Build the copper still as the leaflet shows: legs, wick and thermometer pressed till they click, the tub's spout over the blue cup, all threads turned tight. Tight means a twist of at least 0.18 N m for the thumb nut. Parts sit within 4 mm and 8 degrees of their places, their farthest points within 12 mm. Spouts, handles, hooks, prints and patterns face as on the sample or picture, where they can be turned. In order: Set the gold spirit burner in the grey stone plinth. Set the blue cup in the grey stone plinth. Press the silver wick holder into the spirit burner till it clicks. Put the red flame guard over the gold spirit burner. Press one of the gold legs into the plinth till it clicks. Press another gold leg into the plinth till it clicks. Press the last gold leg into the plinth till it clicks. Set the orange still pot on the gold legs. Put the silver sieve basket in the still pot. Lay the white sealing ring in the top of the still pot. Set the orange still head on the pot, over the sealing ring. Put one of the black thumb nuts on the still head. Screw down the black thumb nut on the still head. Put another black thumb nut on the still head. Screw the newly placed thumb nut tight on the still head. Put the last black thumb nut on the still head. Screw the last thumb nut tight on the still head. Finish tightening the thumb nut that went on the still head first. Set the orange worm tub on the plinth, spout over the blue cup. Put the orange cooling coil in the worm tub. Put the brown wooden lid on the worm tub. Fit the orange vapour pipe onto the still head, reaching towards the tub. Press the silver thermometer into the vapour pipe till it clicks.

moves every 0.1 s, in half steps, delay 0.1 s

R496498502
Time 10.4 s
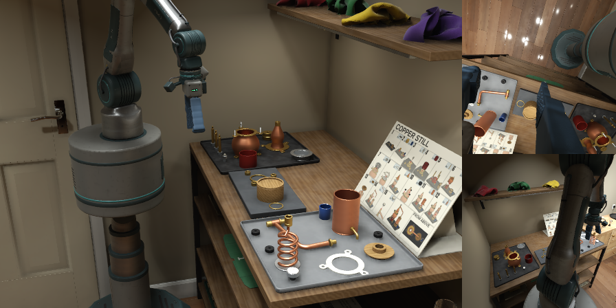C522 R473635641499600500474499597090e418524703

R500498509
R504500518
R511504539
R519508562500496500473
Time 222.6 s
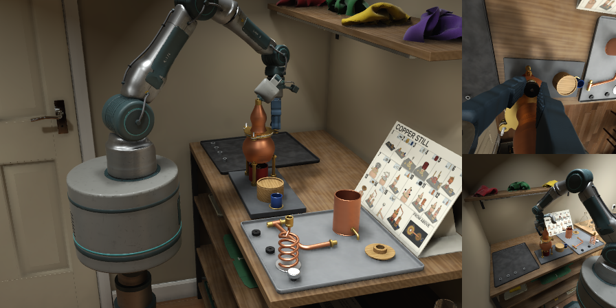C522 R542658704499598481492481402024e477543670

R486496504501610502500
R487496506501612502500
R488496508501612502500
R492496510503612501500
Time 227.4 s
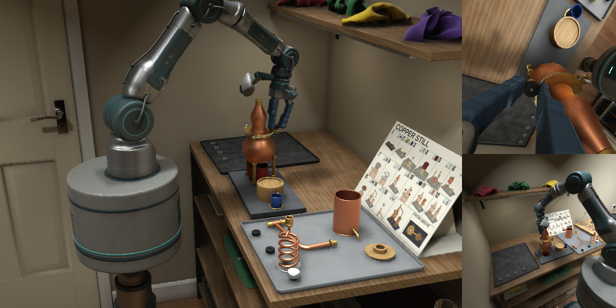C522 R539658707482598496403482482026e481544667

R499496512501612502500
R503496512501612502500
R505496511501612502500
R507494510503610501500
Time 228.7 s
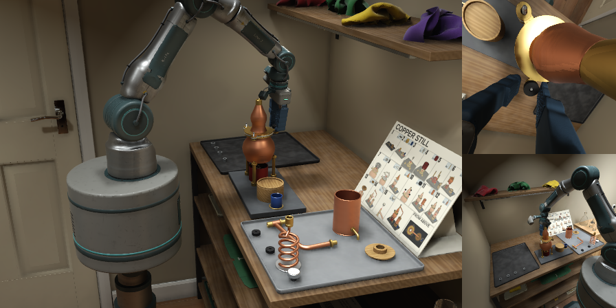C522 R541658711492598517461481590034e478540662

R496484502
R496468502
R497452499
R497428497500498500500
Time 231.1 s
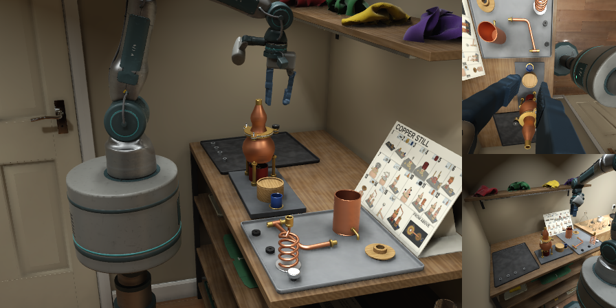C522 R533618632491600500400491499034e448523632

R487552394496460500500
R489560398496460500500
R488566400494460501500
R488572406495460502500
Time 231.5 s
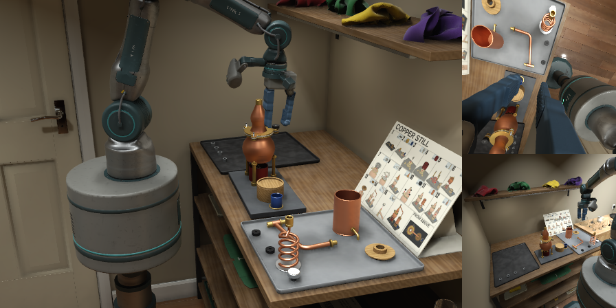C522 R531630611491600496405490471034e452524628

R489578413495460502500
R490586419495460502500
R488592426495460502500
R490596434495460502500
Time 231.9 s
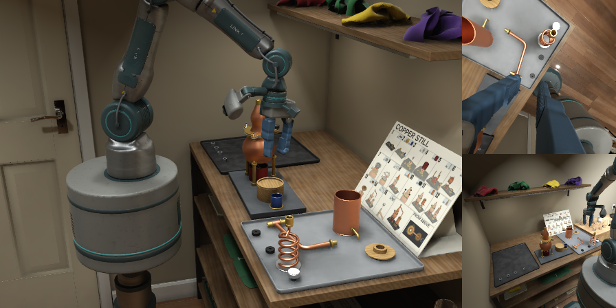C522 R529645596491599492415488448034e458526623

R491602442495460504500
R492606453495462504500
R493610459495464504500
R495612469496470502500
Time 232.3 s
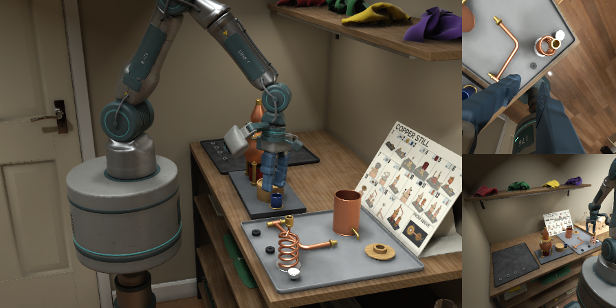C522 R528668583490599487436484425034e474534614

R496614476496476502500
R494612483496482502500
R496606491498486501500
R497590497
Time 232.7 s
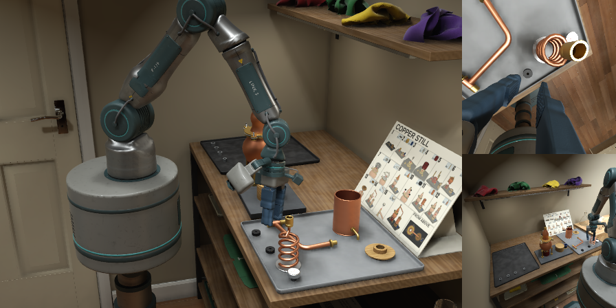C522 R527691579490598485448482417034e488546607

R496572500499496498500
R496548500
R496528502
R498510501
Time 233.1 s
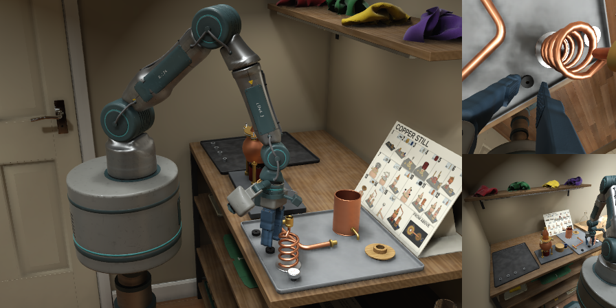C522 R527703579491598484449482416034e495553604

hold
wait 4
R498498505
hold
hold
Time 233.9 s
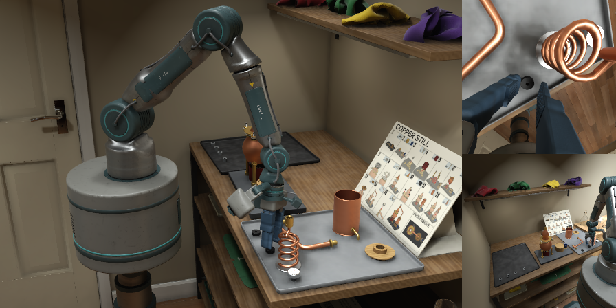C522 R527704579491598484449482416034e496553604

hold
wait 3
R496504502
R496512502501500502500
R497522503
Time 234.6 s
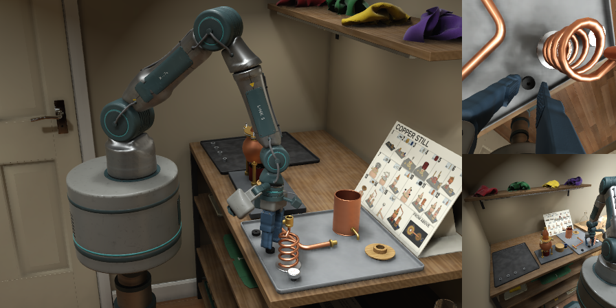C522 R527705579491598484449482416034e496555604

R499524503
R499520503
R499512503
R499504503
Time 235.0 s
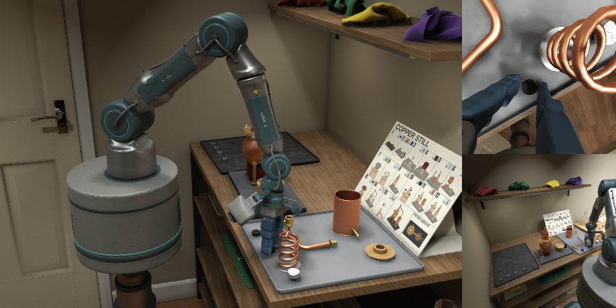C522 R527710579490598485449482416034e499558603

hold
hold
R498498501500500500483
hold
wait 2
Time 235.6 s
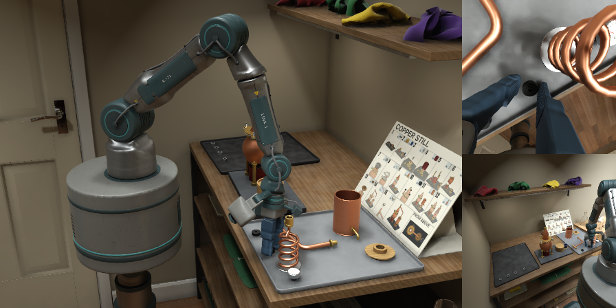C522 R527710579490598485449482416025e499558603

hold
hold
R496498502500500500491
hold
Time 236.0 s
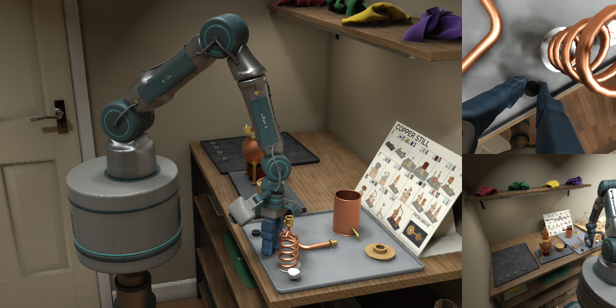C522 R527710579490598485449482416024e499558603

hold
hold
R498490501
R498478501
R499460503
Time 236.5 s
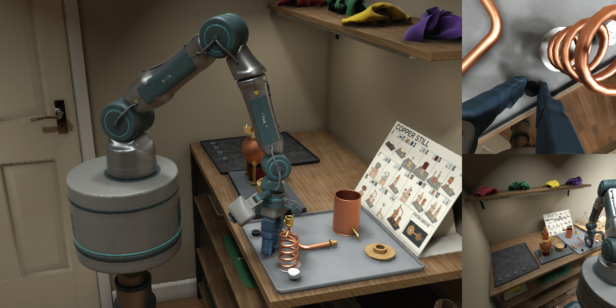C522 R527708579490598485449482416024e499557604

R497444503499498498500
R497422503
R496402506500496500500
R498388510501492502500
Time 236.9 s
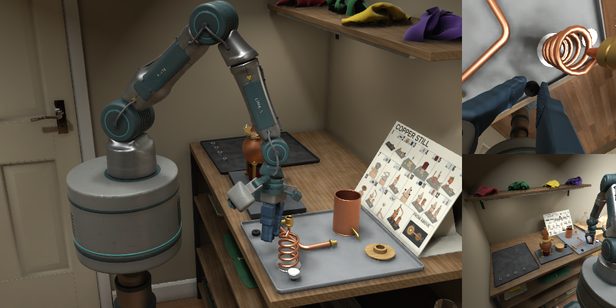C522 R527693580491598484451482415024e489547607

R498384514503488501500
R497384523502484499500
R495386533502482499500
R494396549501480502500
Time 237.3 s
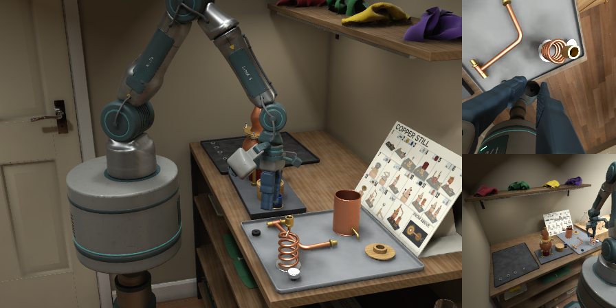C522 R527670584493599484460483410024e473533615

R491410563501480502500
R490434584503480501500
R489452597502480499500
R487464607502480499500
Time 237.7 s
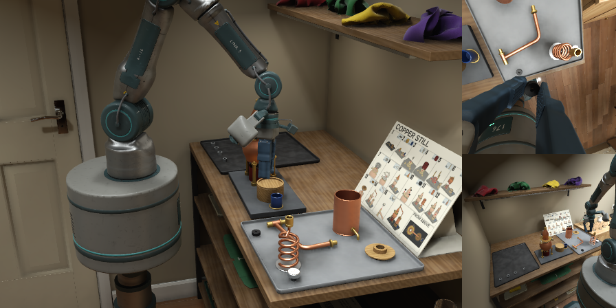C522 R525655600495599484474483405024e460527625

R487464611502480499500
R486464614503480501500
R488462613503480501500
R488464613503480501500
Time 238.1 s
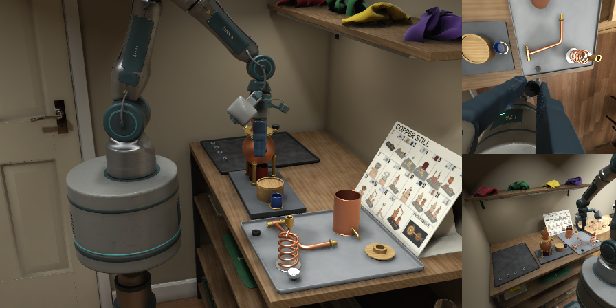C522 R523648623498599483488483402024e451523633

R488464613503478501500
R488464613503478501500
R487462611503480501500
R487462611502480499500
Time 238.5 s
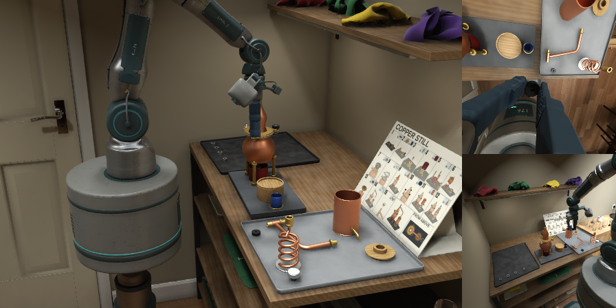C522 R521640646500599483503483402024e445522637

R489464611502480499500
R489464612503478501500
R489464612503478501500
R489462612502480499500
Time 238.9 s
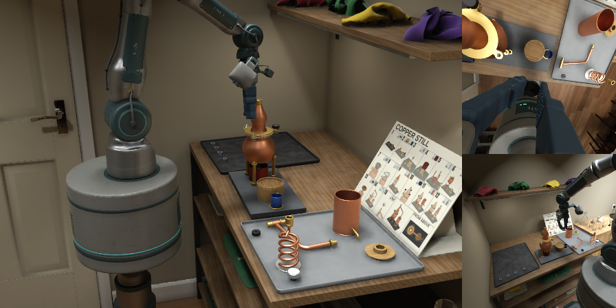C522 R518633668503599483518483403024e443522641

R487462611502480499500
R487464611501480502500
R489466611501480502500
R491474605500482500500
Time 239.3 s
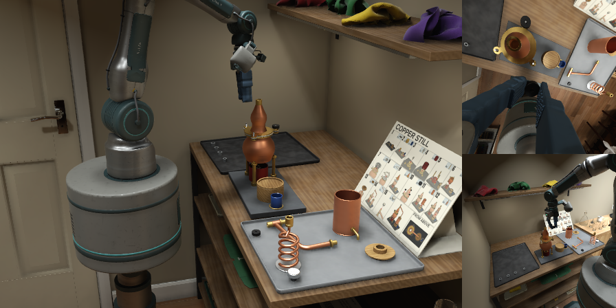C522 R516625691505598483532482407024e445523648

R490488595500484500500
R493522578502486499500
R494556560502488499500
R496584539502490499500
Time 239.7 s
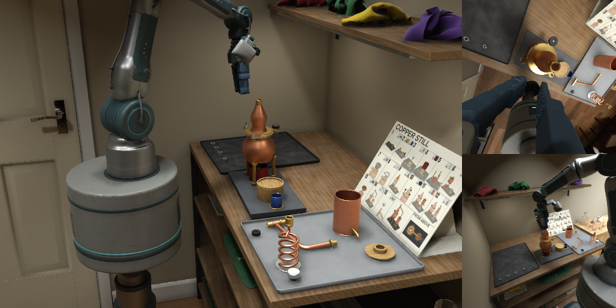C522 R514629708508598483541482411024e449526657

R497596523500492500500
R498590510
R499572503502498499500
R497546499
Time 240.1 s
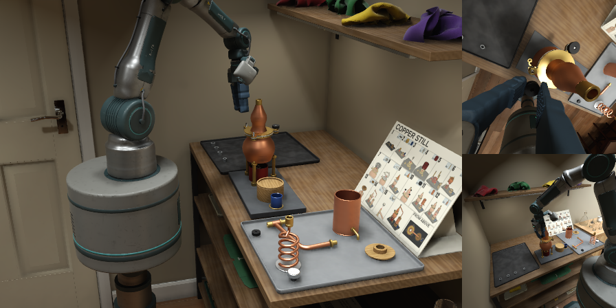C522 R514648712508598483545481412024e455530665

R498526496
R498512496
hold
hold
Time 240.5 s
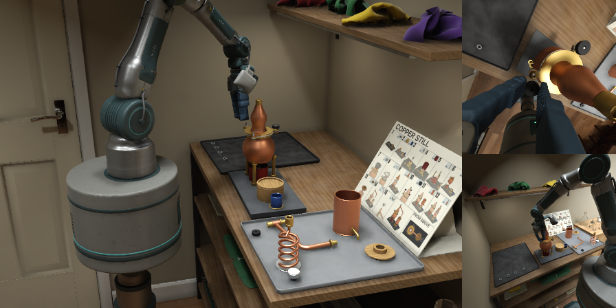C522 R514652712508598484545482412024e457531666

hold
hold
hold
R498496495
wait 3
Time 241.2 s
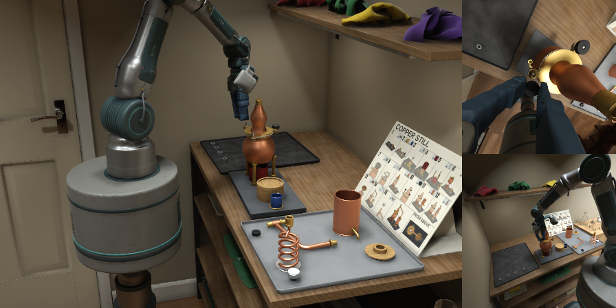C522 R514651712508598484545482412024e456531666

R499498498
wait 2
R501498497
R504500498
R506500499
R507500501
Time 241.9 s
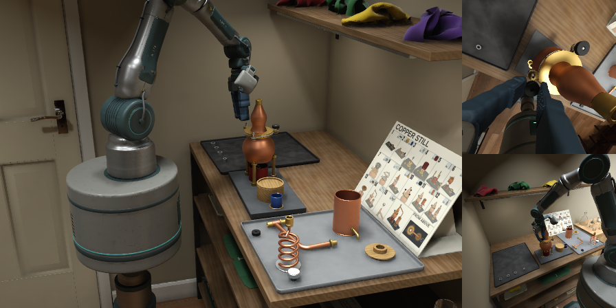C522 R515652712508598484545482412024e457532666

R507502501497500499500
R507502501
R508502503
R508502503
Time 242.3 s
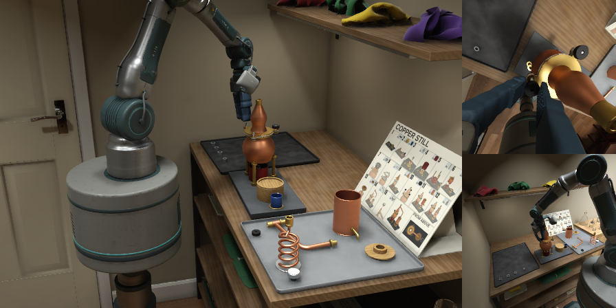C522 R517653713508598482545481413024e459533668

R507504501
R504508498
R499510498
R498510496
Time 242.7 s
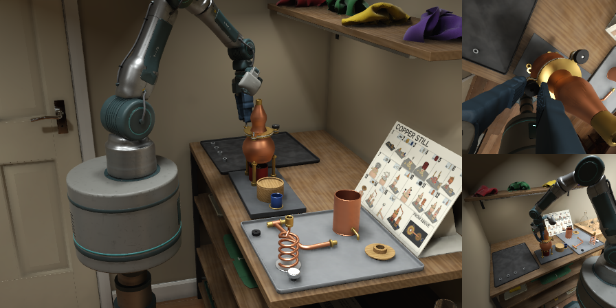C522 R518654713508598483545481413024e460534669

R498498496
hold
R499496498
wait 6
R497496497
R497496497499500498500
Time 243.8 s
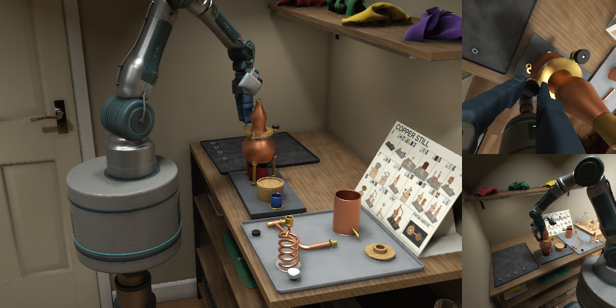C522 R518655713508598483545481413024e460534669

R497498497
R497504499
R497508499
R499496498
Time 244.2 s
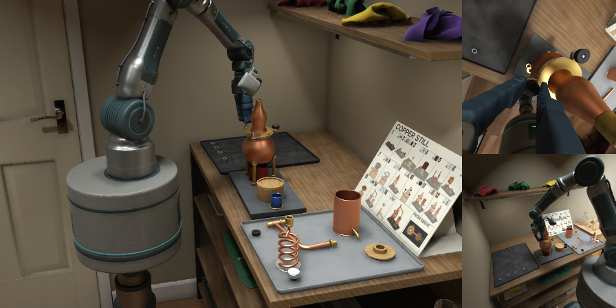C522 R518655713509598482544480413024e460534669

hold
hold
hold
hold
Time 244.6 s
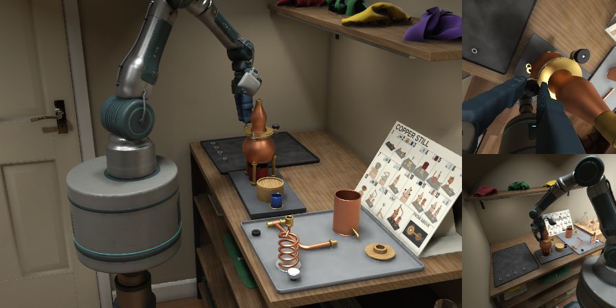C522 R518655713509598482544480413024e460534669

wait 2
R498502496
R497504497
R497508499
R499510498
R499510498
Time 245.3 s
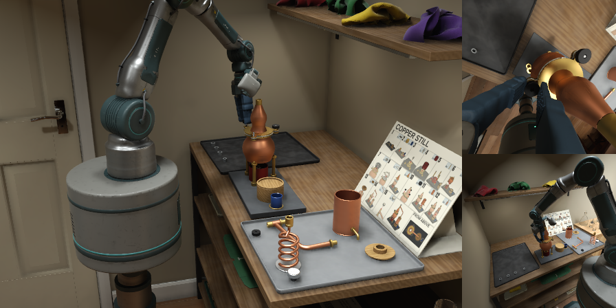C522 R518656713509598482544480413024e460534670

R499508498
R497506499
R499510498
R499498498
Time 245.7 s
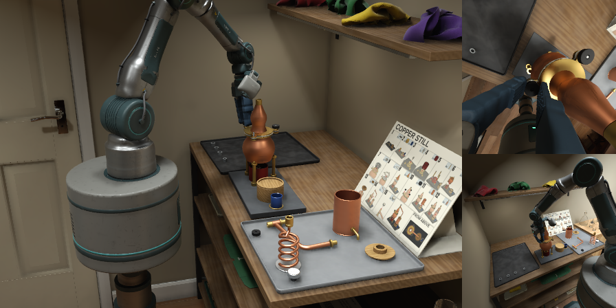C522 R518657713509598482544480413024e461535671

hold
hold
hold
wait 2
R495498498500524500500
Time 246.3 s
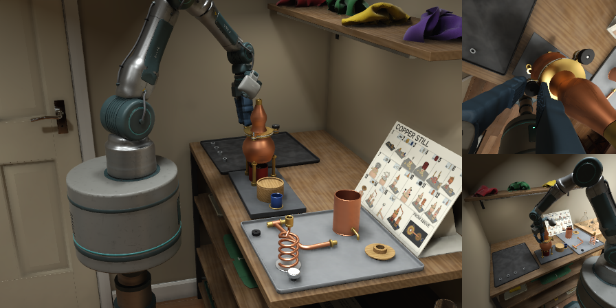C522 R518657713509598482545480413024e461535670

R492498497500550500500
R489498496501572502500
R488498497501586502500
R487498499501594502500
